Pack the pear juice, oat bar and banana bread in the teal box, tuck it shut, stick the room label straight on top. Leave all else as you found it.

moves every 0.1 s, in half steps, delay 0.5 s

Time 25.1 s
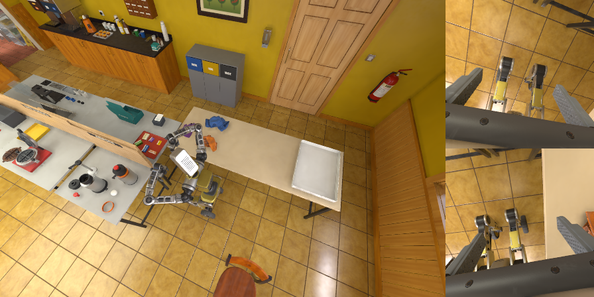C559 R372883476500600500529500596110e431841515 L351895406500600500529500596110e341853336

hold
R500498500 L500498500
R500490500e500490500 L500490500e500490500
R500478500e500478500 L500478500e500478500
R500468500e500466500 L500468500e500468500
R500460500e500460500 L500462500e500462500
R500452500e500458500 L500454500e502456501
R500450500e499458497 L500450500e502456501
R500458500e500460500 L500456500e500460500
R500458500e500458500 L500458500e500460500
R500458500e500458500 L500458500e500458500
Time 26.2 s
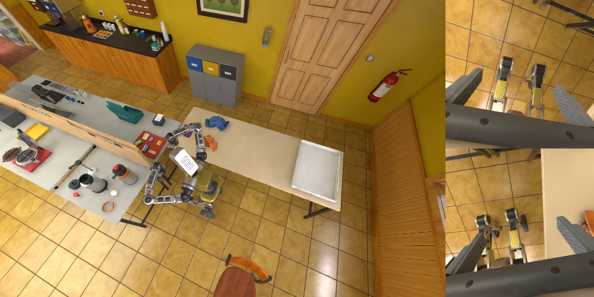C559 R372878476500600500529500596110e431837515 L351890406500600500529500596110e342849336

R500460500e500460500 L500460500e500458500
R500462500e500460500 L500460500e500460500
R500462500e500460500 L500462500e500460500
R500460500e500460500 L500460500e500460500
R500460500e500460500 L500460500e500460500
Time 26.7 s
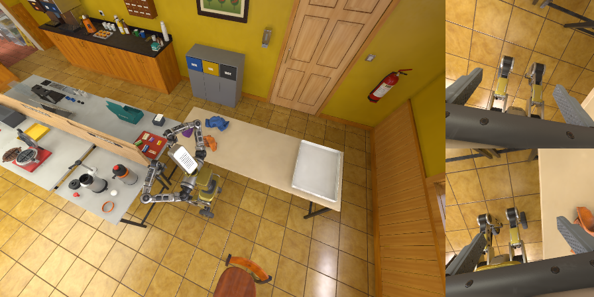C559 R372865476500600500529500596110e431826514 L351878406500600500529500596110e342837336

R500460500e500460500 L500460500e500460500
R500462500e500460500 L500462500e500460500
R500460500e500460500 L500460500e500460500
R500460500e500460500 L500460500e500460500
R500460500e500460500 L500460500e500460500
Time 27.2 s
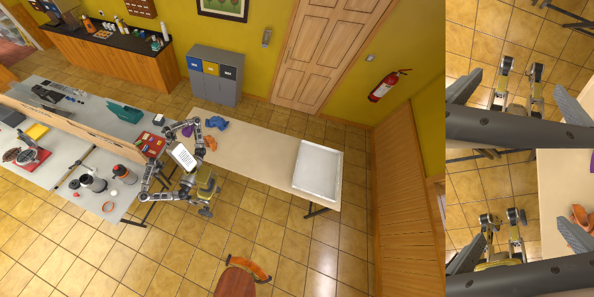C559 R372854476500600500529500596110e431814514 L351867406500600500529500596110e342826336

R500460500e500460500 L500460500e500460500
R500460500e500460500 L500460500e500460500
R500462500e500460500 L500462500e500462500
R500462500e500462500 L500462500e500462500
R500464500e499462502 L500464500e500462500
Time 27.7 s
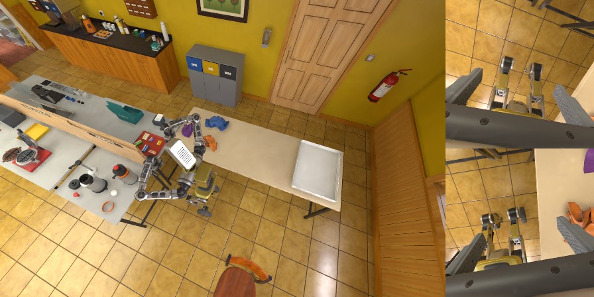C559 R372843476500600500529500596110e431803514 L351856406500600500529500596110e342815336

R500470500e499462502 L500470500e498464499
R500478500e501470503 L500480500e498472499
Re499484502 L500490500e498484499
L500496500
R500498500
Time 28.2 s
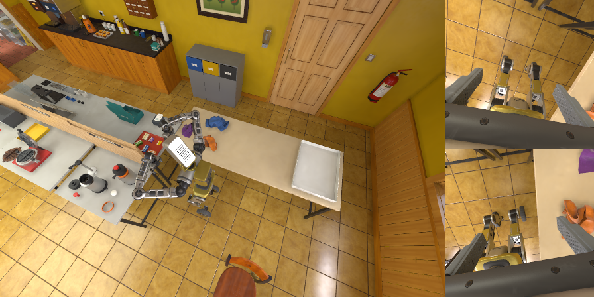C559 R372832476500600500529500596110e431793514 L351845406500600500529500596110e342804336

hold
hold
hold
B500500499
B500500496
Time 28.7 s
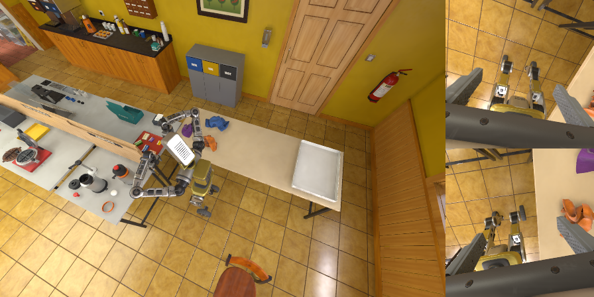C559 R372828476500600500530500596110e431786515 L351840406500600500529500596110e341798336

B500500493
B500500489
B500500485
B500500481
B500500478
B500500475
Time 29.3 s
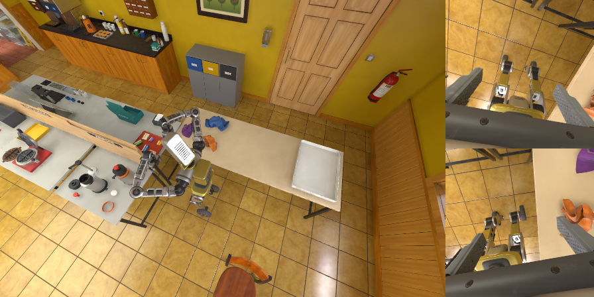C559 R373828476500600500530500595110e432786515 L351840407500600500530500595110e341798336

B500500471
B500500467
B500500464
R502500501 B500500461
B500500457
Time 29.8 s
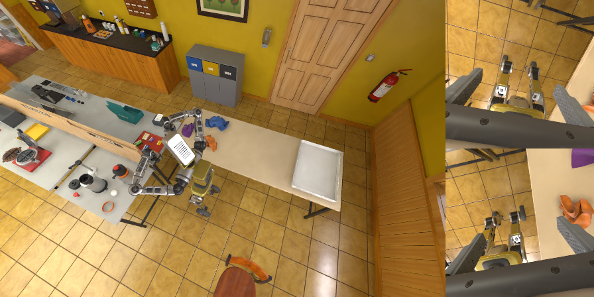C559 R378828480500600500536500593110e439786515 L352840412500600500536500593110e338798342

B500500454
L501500503 B500500451
B500500448
B500500445
B500500442
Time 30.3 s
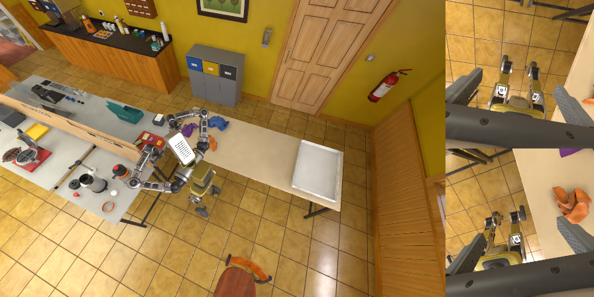C559 R389828487500600500547500588110e454786514 L354840422500600500547500588110e331798355

B500500440
B500500437
B500500434
B500500432
R502500501 B500500430
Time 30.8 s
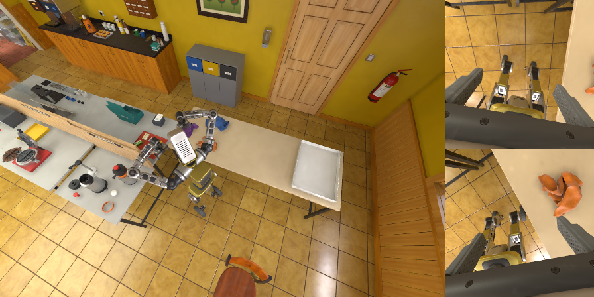C559 R407828494500600500563500577110e476787508 L361840438500600500563500577110e325798376

B500500428
B500500426
B500500424
B500500422
B500500420
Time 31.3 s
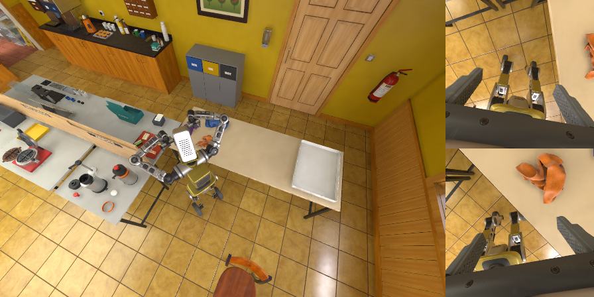C559 R431828498500600500580500560110e502787495 L373840455500600500580500560110e323798404

B500500418
B500500417
B500500417
B500500416
B500500415
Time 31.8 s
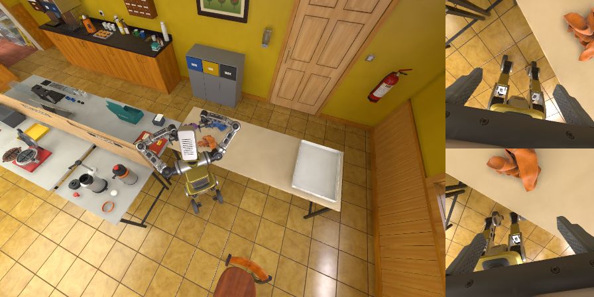C559 R460828496500600500594500535110e527787473 L392840471500600500594500535110e330798436

B500500414
B500500413
B500500412
B500500412
B500500413
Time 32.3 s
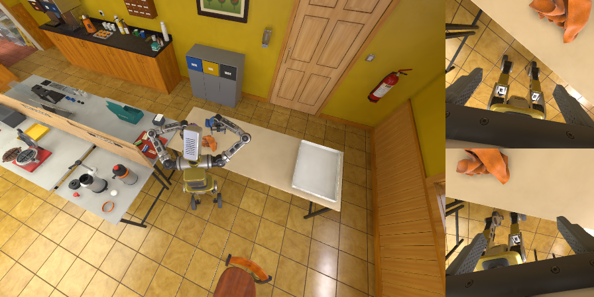C559 R489828484500600500600500504110e546787441 L417840481500600500600500504110e347798467

B500500413
B500500413
B500500413
B500500414
B500500414
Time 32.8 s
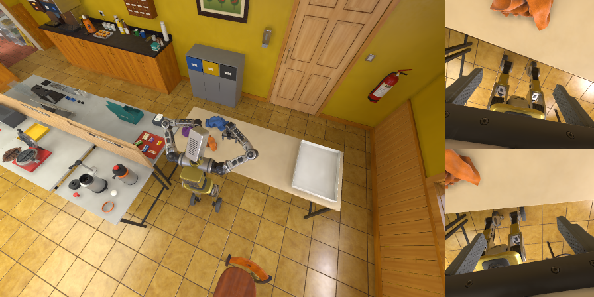C559 R514828462500600500596500471110e554787403 L445840483500600500596500471110e375798493

B500500415
B500500416
B500500418
B500500419
B500500420
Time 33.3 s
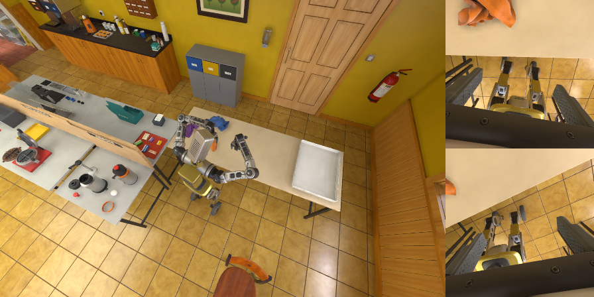C559 R531828433500600500581500441110e549787364 L472840475500600500581500441110e409798508

B500500422
B500500424
B500500426
B500500427
B500500429
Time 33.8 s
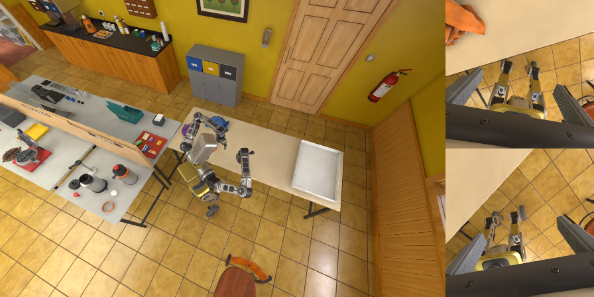C559 R537828401500600500558500419110e533787330 L495840460500600500558500419110e445798511

B500500432
B500500434
B500500437
B500500439
B500500442
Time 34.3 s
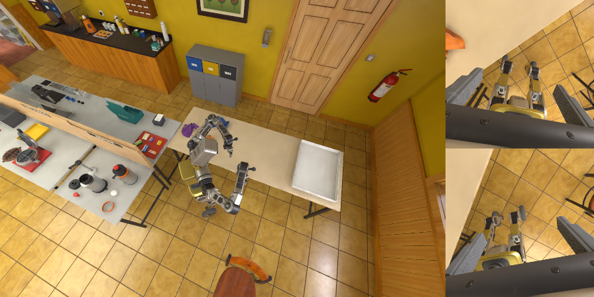C559 R534828372500600500532500405110e509787306 L510840441500600500532500405110e477798503

B500500445
B500500448
B500500451
B500500454
R502500501 B500500457
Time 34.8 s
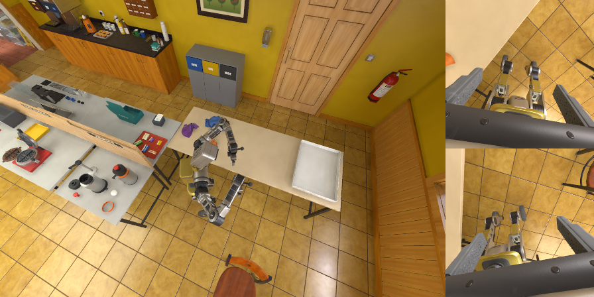C559 R524828349500600500508500400110e484787290 L519840421500600500508500400110e502798490

B500500460
B500500464
R499500502 L499500502 B500500467
B500500471
B500500474
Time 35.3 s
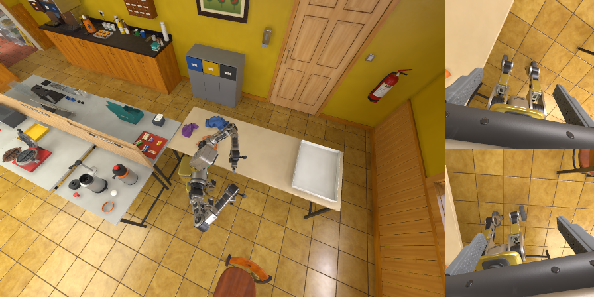C559 R513828332500600500488500401110e462787283 L522840405500600500489500401110e518798476

B500500478
B500500481
B500500485
R502500501 B500500488
B500500492
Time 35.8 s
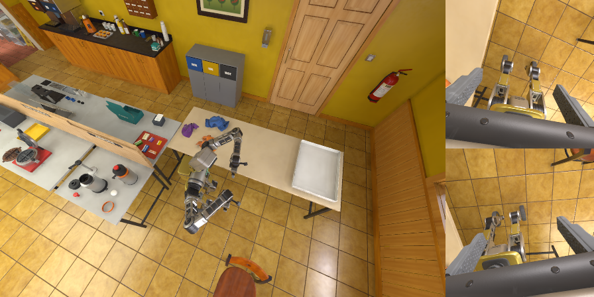C559 R504828323500600500475500403110e447787281 L522840393500600500475500403110e528798464

hold
hold
hold
B501500500
B503500499
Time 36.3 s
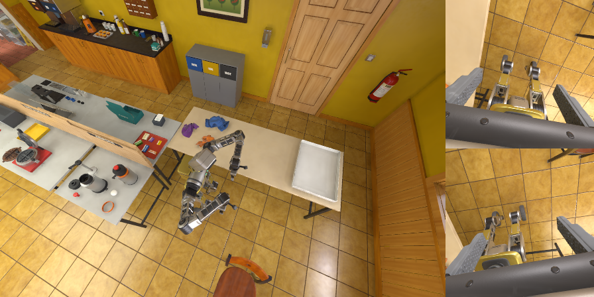C559 R499828319500600500469500405110e439786280 L521840388500600500469500405110e532798458

B507500499
B512500499
B516500499
B519500498
B523500498
B527500498
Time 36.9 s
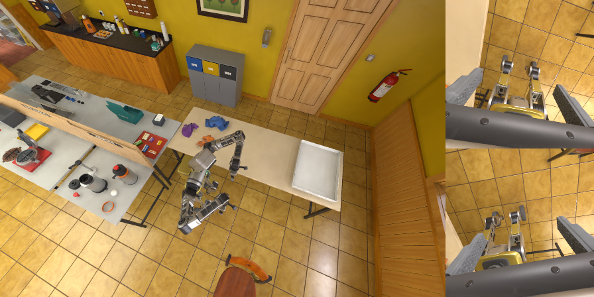C559 R499828318500600500468500405110e439786280 L521840387500600500468500405110e533798457

B531500498
B534500497
B537500497
B541500497
B544500497
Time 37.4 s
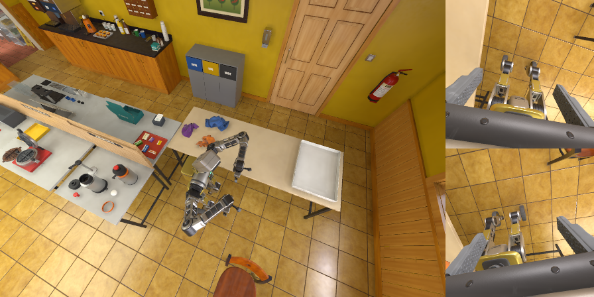C559 R507828315500600500467500405110e447786277 L530840383500600500468500405110e542798453

B547500496
B550499496
B553499496
B556500496
B559500495
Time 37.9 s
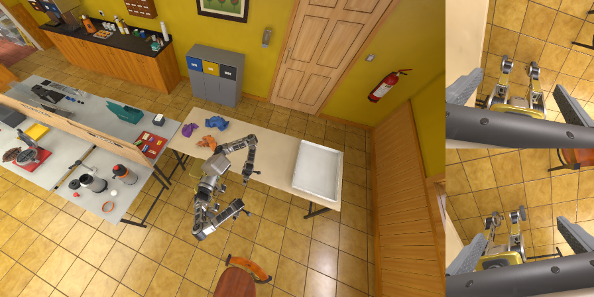C559 R524828308500600500467500406110e464786271 L548840376500600500467500406110e561798446

B561500495
B563500495
B565500495
B567499495
B569499494
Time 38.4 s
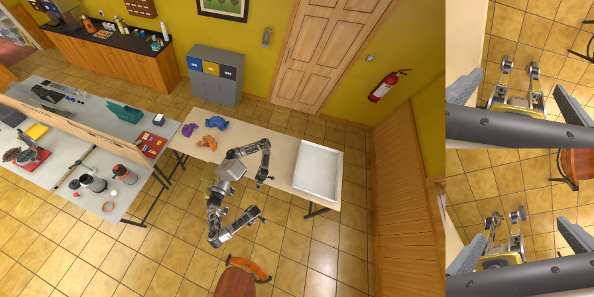C559 R549828297500600500465500406110e488786261 L574840365500600500465500406110e588798435

B570500494
B572500494
B573500495
B574499494
B574499494
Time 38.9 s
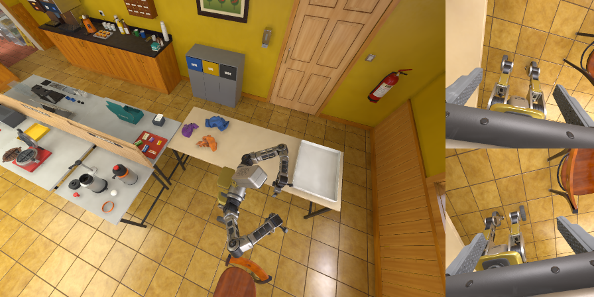C559 R581828284500600500463500407110e519786249 L607840351500600500463500407110e622798421

B575500494
B576500494
B576500494
B575499494
B575499494
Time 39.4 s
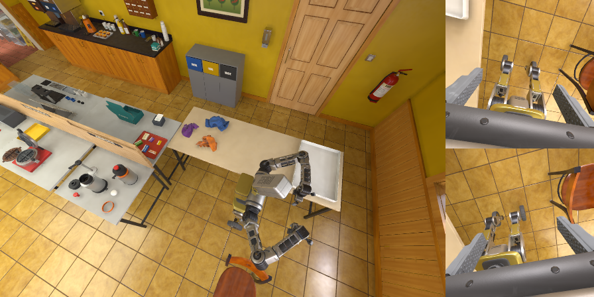C559 R616828267500600500461500408110e553786234 L643840334500600500461500408110e660798403

B575500494
B574500494
B573500494
B572499495
B571499495
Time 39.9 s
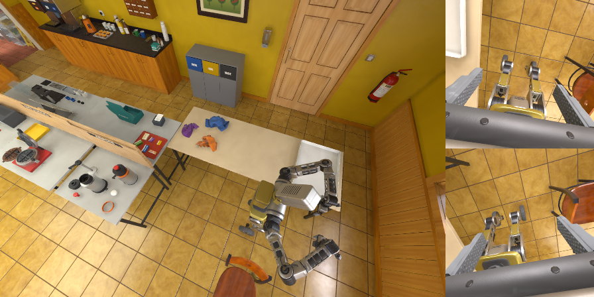C559 R652828250500600500459500409110e588786218 L681840316500600500459500409110e699798385

B570500494
B568500494
B566500495
B564500495
B562500495
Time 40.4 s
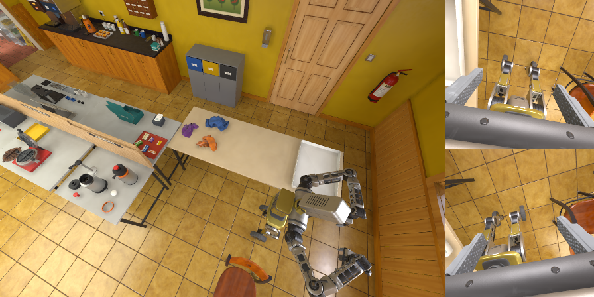C559 R686828231500600500457500410110e622786201 L717840297500600500457500410110e737798365

B559499495
B556499496
B554500496
B552500496
B549500496
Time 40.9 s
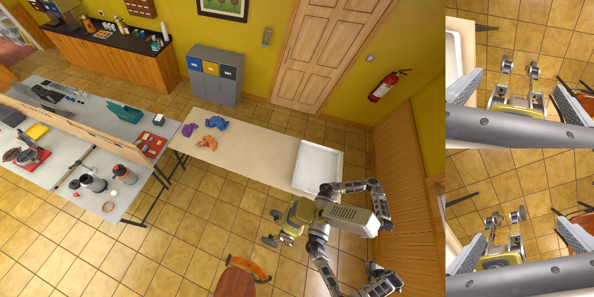C559 R718828214500600500455500411110e653786185 L750840279500600500455500411110e771798347

B545500496
B542500497
B538500497
B535500497
B532500497
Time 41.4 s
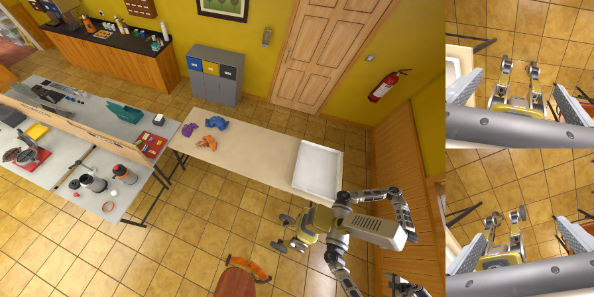C559 R744828199500600500454500411110e679786171 L777840264500600500454500411110e799798331

B528500498
B524500498
B521500499
B517500499
B513500499
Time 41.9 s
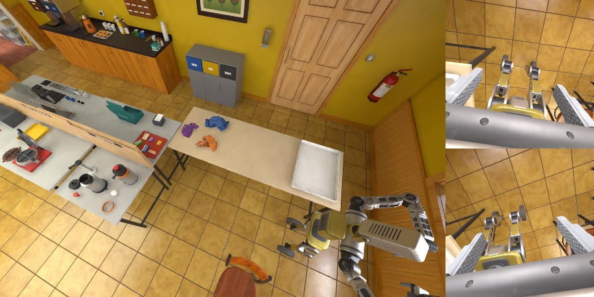C559 R763828188500600500453500412110e697786161 L796840252500600500453500412110e820798319

B509500499
B505500500
hold
hold
R517500536 L517500536
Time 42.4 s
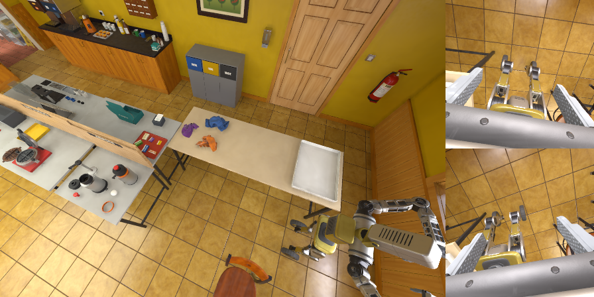C559 R773828182500600500452500412110e708786155 L808840246500600500452500412110e831798313

R538500569 L538500569
R549500589e562458538 L549500587
R548500586e562458544 L548500586
R543500582e563464547 L543500582
R545500583e563470547 L543500582
